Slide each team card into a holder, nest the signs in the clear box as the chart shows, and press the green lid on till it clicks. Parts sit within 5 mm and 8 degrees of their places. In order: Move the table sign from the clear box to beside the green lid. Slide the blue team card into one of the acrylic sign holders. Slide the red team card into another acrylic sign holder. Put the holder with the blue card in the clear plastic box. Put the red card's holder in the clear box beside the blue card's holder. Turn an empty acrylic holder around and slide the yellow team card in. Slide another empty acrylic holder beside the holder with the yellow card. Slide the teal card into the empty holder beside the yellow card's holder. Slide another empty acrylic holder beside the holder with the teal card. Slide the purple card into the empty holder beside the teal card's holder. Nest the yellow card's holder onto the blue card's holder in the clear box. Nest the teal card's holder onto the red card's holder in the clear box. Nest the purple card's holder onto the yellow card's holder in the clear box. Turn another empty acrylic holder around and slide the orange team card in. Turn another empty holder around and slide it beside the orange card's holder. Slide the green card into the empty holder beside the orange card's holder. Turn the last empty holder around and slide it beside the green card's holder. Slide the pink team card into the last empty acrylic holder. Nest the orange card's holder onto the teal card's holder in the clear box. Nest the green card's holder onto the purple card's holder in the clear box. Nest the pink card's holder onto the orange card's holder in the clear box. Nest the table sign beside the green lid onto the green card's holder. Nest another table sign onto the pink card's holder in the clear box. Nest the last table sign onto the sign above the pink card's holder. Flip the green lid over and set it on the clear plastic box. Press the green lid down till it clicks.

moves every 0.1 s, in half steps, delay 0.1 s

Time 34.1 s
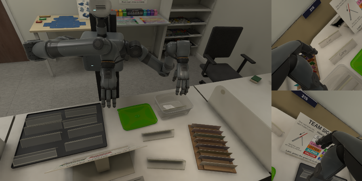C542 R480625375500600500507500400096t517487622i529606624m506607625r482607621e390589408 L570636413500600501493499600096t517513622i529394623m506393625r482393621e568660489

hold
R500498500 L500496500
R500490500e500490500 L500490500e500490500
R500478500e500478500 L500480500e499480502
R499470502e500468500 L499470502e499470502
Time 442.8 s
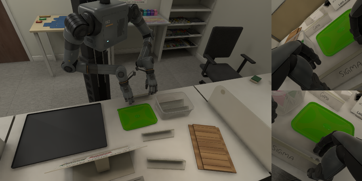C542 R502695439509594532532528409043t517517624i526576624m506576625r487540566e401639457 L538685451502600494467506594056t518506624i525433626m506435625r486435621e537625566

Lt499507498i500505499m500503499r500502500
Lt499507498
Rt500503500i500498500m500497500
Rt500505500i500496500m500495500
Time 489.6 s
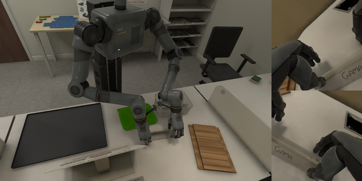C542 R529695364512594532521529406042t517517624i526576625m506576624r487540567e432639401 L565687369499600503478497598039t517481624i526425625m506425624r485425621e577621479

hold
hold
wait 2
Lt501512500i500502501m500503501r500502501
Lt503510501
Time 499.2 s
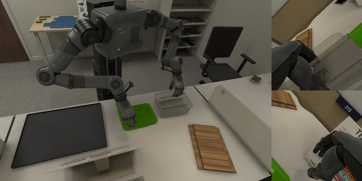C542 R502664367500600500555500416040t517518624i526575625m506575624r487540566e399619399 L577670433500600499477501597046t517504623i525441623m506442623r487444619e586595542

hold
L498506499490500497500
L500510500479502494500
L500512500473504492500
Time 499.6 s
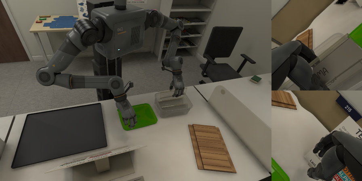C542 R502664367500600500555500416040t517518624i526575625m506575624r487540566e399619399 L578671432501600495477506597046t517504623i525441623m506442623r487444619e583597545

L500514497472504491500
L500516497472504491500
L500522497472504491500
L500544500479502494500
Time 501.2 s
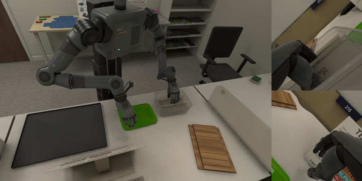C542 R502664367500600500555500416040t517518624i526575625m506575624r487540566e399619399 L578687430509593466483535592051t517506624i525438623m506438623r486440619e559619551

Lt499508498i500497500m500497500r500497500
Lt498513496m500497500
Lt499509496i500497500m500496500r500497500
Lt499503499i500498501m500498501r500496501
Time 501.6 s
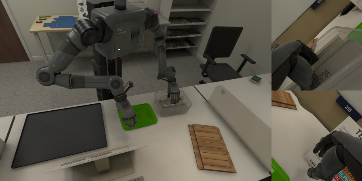C542 R502664367500600500555500416040t517518624i526575625m506575624r487540566e399619399 L578687430509593466483536592065t516516620i525434623m506434623r486437619e559619551

Lt500497501i500499501m500498501r500496501
Lt501495502
Lt501497501m500497501
L500500500t500501500
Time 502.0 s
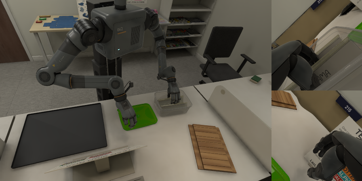C542 R502664367500600500555500416040t517518624i526575625m506575624r487540566e399619399 L578687430509593465483536592062t517512622i525433624m506433624r486433620e559619551

L500490503m500497501
L499478504t500502499
L497458508m500500501
L497442508503500500500m500502500e539450515
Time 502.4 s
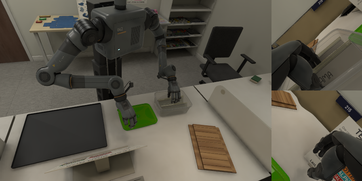C542 R502664367500600500555500416040t517518624i526575625m506575624r487540566e399619399 L578682431509593465483536592065t517513621i525433624m506431625r486433620e561616553

L500436503512498504500t500499500
L505442496524496508500t500498501
L509456492533494510500t500498501
L512468491536494510500t500500501
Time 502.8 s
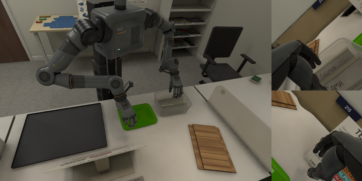C542 R502664367500600500555500416040t517518624i526575625m506575624r487540566e399619399 L579670432506598480479521596062t517512622i525433624m506433625r486433620e579598549

L508474493533496510500t500502499
L504478495527498508500
L501486498516498505500
Lt500503499
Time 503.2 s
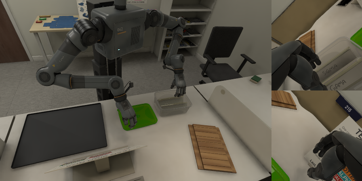C542 R502664367500600500555500416040t517518624i526575625m506575624r487540566e399619399 L579666431500600500476500597064t517514621i525433624m506433625r486433620e588590540

Lt500502499
Lt500498501
L497504500t500488503i500496501m500496500r500495501
L489524504509502502500t500483503
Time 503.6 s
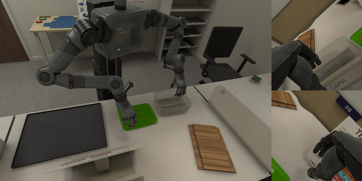C542 R502664367500600500555500416040t517518624i526575625m506575624r487540566e399619399 L579666432500600500476500597063t517511622i525432625m506432625r486432621e588590540

L480548510515502504500t500483501
L483556509512500504500t500488500r500499500
L490554507509500502500t500489500
L494548505t500488500
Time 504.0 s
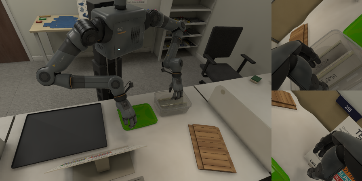C542 R502664367500600500555500416040t517518624i526575625m506575624r487540566e399619399 L576677434498600509477490597047t517492624i526430625m506429625r485429621e588597537

L498542503t500486500
L499524502t500497499i500500499m500501499
L500508500t501496499i500503499m500502499
L500500500t500496500i500499500m500499500
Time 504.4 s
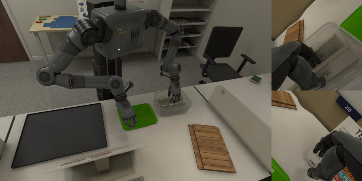C542 R502664367500600500555500416040t517518624i526575625m506575624r487540566e399619399 L575683434498600510477490597036t517483623i526430624m506430624r485429621e587601537

Li500501500m500501500
Lt500493499i500503499
Lt500499500i500499500m500499500
hold
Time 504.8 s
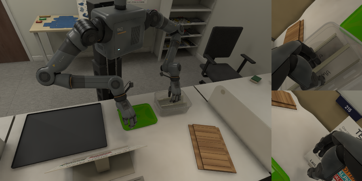C542 R502664367500600500555500416040t517518624i526575625m506575624r487540566e399619399 L575683434498600510477490597029t517476623i525432624m506430624r485429621e586601537

L500498500
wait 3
Lt500496500i500505500m500505500r501506500
hold
Lt500496500i500505500m500505500r501506500
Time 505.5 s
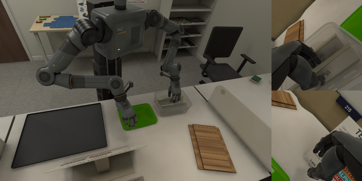C542 R502664367500600500555500416040t517518624i526575625m506575624r487540566e399619399 L576683434498600510477490597028t517476623i525432625m506431625r486432621e587600537

Lt500496500m500505500r501506500
Li500500499m500505500r501506500
L500500500t500497500i500499500m500501500r501506500
Lt500499500i500501500m500501500r500503500
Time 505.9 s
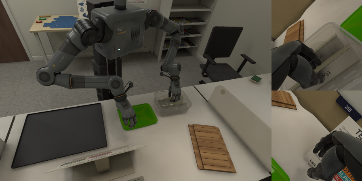C542 R502664367500600500555500416040t517518624i526575625m506575624r487540566e399619399 L576683434498600509477490597021t517472624i525434624m506436625r486439622e587600537

Lt500495499i500504500m500502499r500502499
Li500505499
Lt501493498i500505499m500503499r500503499
L499500504r500502499
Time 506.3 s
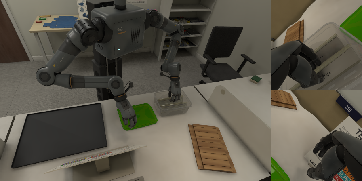C542 R502664367500600500555500416040t517518624i526575625m506575624r487540566e399619399 L576683434498600510477490597019t517472623i525436624m506436625r486440621e587600537

L498500509500502500500i500503499m500503499
L499500512500504500500
L497500513500504500500t500494499
L499502514500504500500
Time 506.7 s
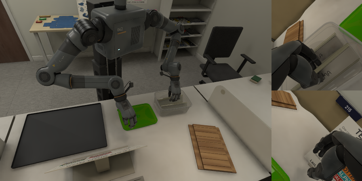C542 R502664367500600500555500416040t517518624i526575625m506575624r487540566e399619399 L575683436498600509479490597018t517471623i525436624m506436625r486441621e586599538

L499502514500504500500
L499502512
hold
L500502503502500501500
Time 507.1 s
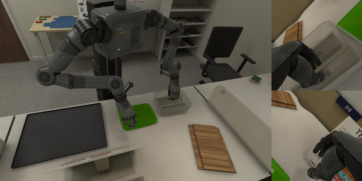C542 R502664367500600500555500416040t517518624i526575625m506575624r487540566e399619399 L575683438499600509481491598018t517471623i525436624m506436625r486441621e586597540

hold
hold
L500500500t500497500i500502500m500502500r500499500
L500498500t500499500i500499500m500499500r500499500
Lt500501500
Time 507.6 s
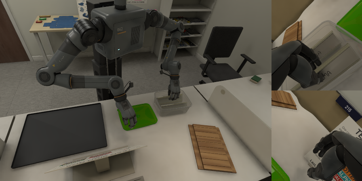C542 R502664367500600500555500416040t517518624i526575625m506575624r487540566e399619399 L575683438498600510481490598019t517471624i525436624m506436625r486441621e586597540

L500494500t500502500i500498500m500498500r500499500
L501472498498500499500t500503500i500498500m500497500r500498500
L502454491496500499500t500504500i500497500m500495500r500495500
L506460479488500499500t500504500i500496500m500495500r499490500
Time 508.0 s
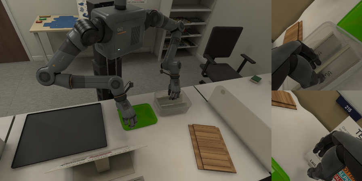C542 R502664367500600500555500416040t517518624i526575625m506575624r487540566e399619399 L575679438499600509481491598024t517474624i525434624m506433625r486439621e587594540

L510476464480500497500t500503500i500496500m500496500r499491500
L511492456474500495500
L512500454472500494500
L511506456474500495500
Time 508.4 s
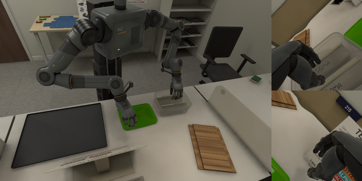C542 R502664367500600500555500416040t517518624i526575625m506575624r487540566e399619399 L577674429501600494481507598031t517477624i526429624m506429625r485429621e584599541

L510514460476500495500
L506532472485500496500e478546493
L503544487
L501544496497500500500
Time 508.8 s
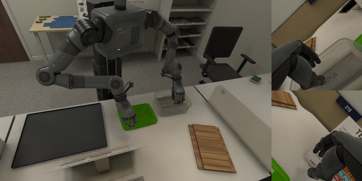C542 R502664367500600500555500416040t517518624i526575625m506575624r487540566e399619399 L579679422504598480481520596032t517477624i526429624m506429625r485429621e580609539

L500536500
L502520501
L500506500
hold
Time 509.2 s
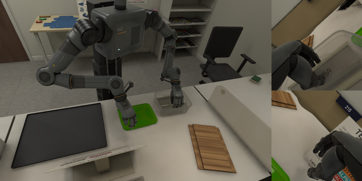C542 R502664367500600500555500416040t517518624i526575625m506575624r487540566e399619399 L580685421504598479481521596032t517477624i526429624m506429625r485429621e578613539

hold
Lt500496500i500502500m500503500r500502500
Lt500494500i500504500m500505500r500504500
Lt500494500i500504500m500505500r500504500
Lt500495500i500504500m500506500r500504500
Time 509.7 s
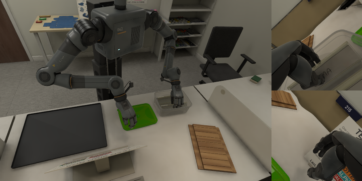C542 R502664367500600500555500416040t517518624i526575625m506575624r487540566e399619399 L579685421504598479481521596025t517473624i525432624m506432625r485432621e578613539

Lt500501500i500499500m500506500r500504500
Lt500497499i500501500m500501499r500505500
Lt501492498i500503499m500501498
Lt501491498i500504499
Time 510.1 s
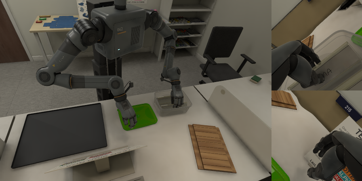C542 R502664367500600500555500416040t517518624i526575625m506575624r487540566e399619399 L579685421504598479481521596022t517472624i525433625m506434625r486437621e578613539

Lt501493498m500502499r500501500
L499502504t500495499
L498502506
L497502508r500502499
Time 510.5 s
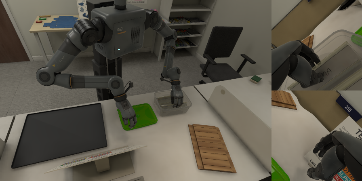C542 R502664367500600500555500416040t517518624i526575625m506575624r487540566e399619399 L579685422504598479481521596020t517470623i525433624m506434624r486436621e577612539

L497502508
hold
hold
hold
L500502503500504500500
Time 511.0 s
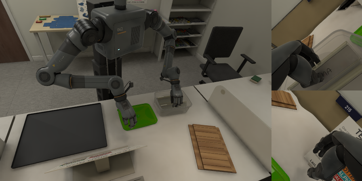C542 R502664367500600500555500416040t517518624i526575625m506575624r487540566e399619399 L579685423504598479481521596020t517470623i525433624m506434624r486437621e577612540

L499500504500506500500
hold
L502502501500502500500
hold
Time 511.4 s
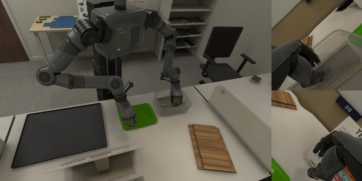C542 R502664367500600500555500416040t517518624i526575625m506575624r487540566e399619399 L579685423503598479484521596020t517470623i525433624m506434624r486437621e578611540

hold
L500500500t500497499r500501500
L500498500t500499500i500501500m500501500r500501500
Lt500501500i500499500m500499500r500499500
L500492500t500501500i500498500m500498500r500498500
L500468503t500502500i500498500m500498500r500498500
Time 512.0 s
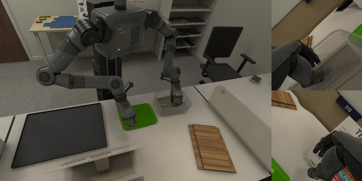C542 R502664367500600500555500416040t517518624i526575625m506575624r487540566e399619399 L579685423503598479484521596022t517471623i525432625m506433624r486436621e578610540

L501442506504498501500t500505500i500497500m500497500r500496500
L499430524513494503500t500505500m500497500r499494500
L496428545524492505500t500504500
L497440553526492505500
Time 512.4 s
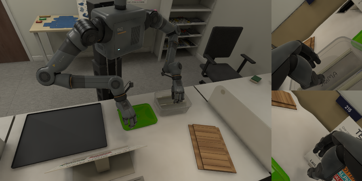C542 R502664367500600500555500416040t517518624i526575625m506575624r487540566e399619399 L579673427503599486481515597030t517476623i526429624m506430624r485431621e585596543

L496454548525492504500m500499500
L497476530515494504500t500501500r500499500
L500492510506498502500
hold
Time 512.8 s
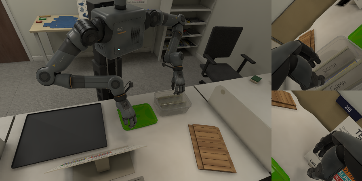C542 R502664367500600500555500416040t517518624i526575625m506575624r487540566e399619399 L578665436500600500476500597032t517477623i526429624m506429624r485429621e587585544

hold
hold
hold
B500500498
B499500490
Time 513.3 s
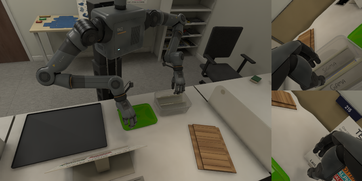C542 R502664367500600500555500416040t517518624i526575625m506575624r487540566e399619399 L578665436500600500477500597032t517477623i526429624m506429624r485428621e587585544

B498500478
R497500500 B497500465
R496500499 B496500455
L497500498 B495500446
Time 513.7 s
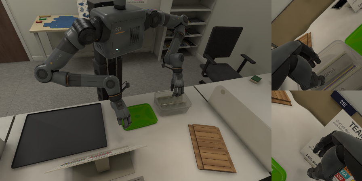C542 R490664366500600500547500412040t517518624i526575625m506575624r487540566e390619407 L573665428500600500486500599032t517477623i526429624m506429624r485428621e592585534

B495500439
B495500432
B494501426
R498500499 B493501423
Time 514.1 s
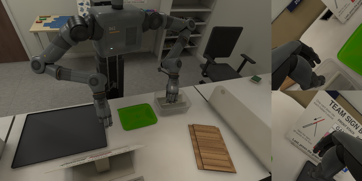C542 R466664367500600500528500404040t517518624i526575625m506575624r487540566e376619428 L559665411500600500506500600032t517477623i526429624m506429624r485428621e599586511

B493501422
L497498501 B493501421
B494501422
B494501426
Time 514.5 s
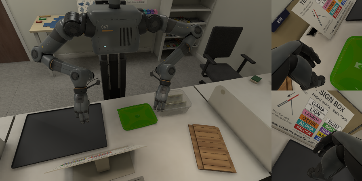C542 R438664375500600500505500400040t517518624i526575625m506575624r487540566e365619455 L538665395500600500529500596032t517477623i526429624m506429624r485428621e601586483

B494501432
B495501438
B496501446
L502500500 B496501454
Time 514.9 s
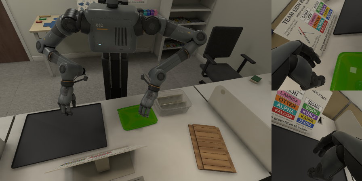C542 R417664386500600500486500401040t517518624i526575625m506575624r487540566e361619478 L519665387500600500547500588032t517477623i526429624m506429624r485428621e598586461

R502500500 B497500465
B498500476
L502500502 B499500488
R504500497 B497500499
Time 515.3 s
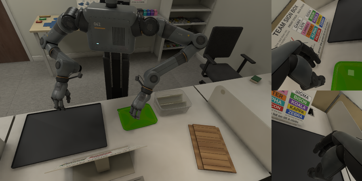C542 R409664392500600500478500402040t517518624i526575625m506575624r487540566e360619488 L512665384500600500554500584032t517477623i526429624m506429624r485428621e596586452

L502500500 B489500511
B476500524
B463499538
R501494510 L504496512 B453498551
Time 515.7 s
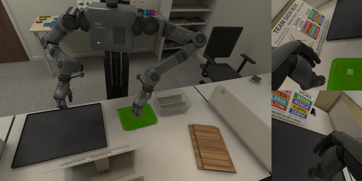C542 R415665397500600501483501401040t517518624i526575625m506575624r487540566e361619491 L517665395500600501549499587032t517477623i526429624m506429624r485428621e598586468

R503494508498498500500 B445497558
B439496562
B437496563
L498498500 B436496562
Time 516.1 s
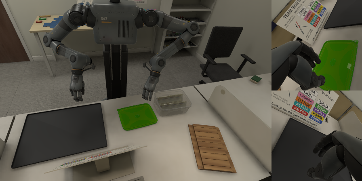C542 R431664414500600500501500400040t517518624i526575625m506575624r487540566e361619498 L532665431500600500534500594032t517477623i526429624m506429624r485428621e599585516

B439496558
B445496553
B454497544
B464498532
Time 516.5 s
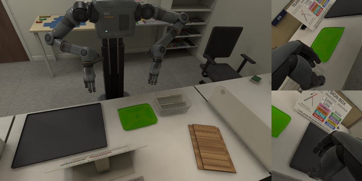C542 R443663434500600499517499401040t517518624i526575625m506575624r487540566e361619504 L540664466500600499518501598032t517477623i526429624m506429624r485428621e592585560

B476498519
R499504496 L500502494 B490499508
R499504496 L500504494
hold
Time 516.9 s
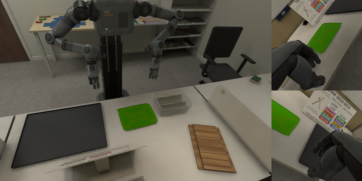C542 R444664438500600500521500402040t517518624i526575625m506575624r487540566e360619506 L541664474500600500514500599032t517477623i526429624m506429624r485428621e589585570

hold
hold
hold
R533502494500498500500t500506500i500495500m500495501 L490504491493492502500t500505500i500495500m500495500r500496500 B500500500
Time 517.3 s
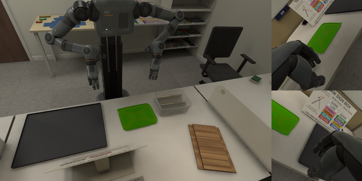C542 R444664438500600500520500402040t517518624i526575625m506575624r487540566e360619506 L541665474500600500515500599032t517477623i526429624m506429624r485428621e589586570

R567508481500496500500 L482512476486484506500
R590512475500494500500t500502500i500499500m500499500 L477518471481482507500
R598514475500492500500t500506499i500496499m500498499 L475516470479480507500m500499500
R602518476500492500500t500501500i500499500 L473518472479480509500r500499500
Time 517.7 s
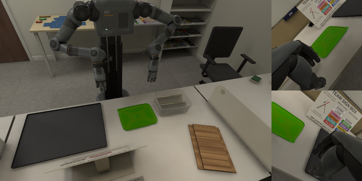C542 R462667433500600500524500403031t517524624i526570625m506571625r487540566e374629495 L536667467496599487501513599041t517482623i526424625m506424624r485425621e585600572

R600524478500492500500 L473520470479480509500
R596534477500492500500 L477530465477478508500
R594544476501494498500e575516461 L480540459477476508500e429592509
R589552479499494498500 L481552455476476510500e415592506
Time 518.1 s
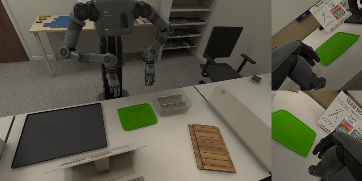C542 R483674428499600500529501404029t517524624i526570625m506569624r487540566e392634485 L531673459493595470483528594042t517482623i526424625m506424624r485424621e572619575

R584556480499494498500 L484560452475476510500e402588502
R573552483501494498500 L486560455477478508500
R560544485 L487550463482482505500
R533526493498498499500 L493530479491490504500
